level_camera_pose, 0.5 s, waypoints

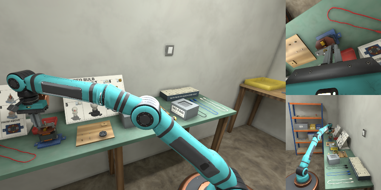R -514 399 550, 0 100 -1, -98 0 -20, 8. Camera 521, 1 39 92, 100 -2 0
R371600388500600499402500480008

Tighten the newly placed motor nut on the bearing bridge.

R371600388500600500458500591007
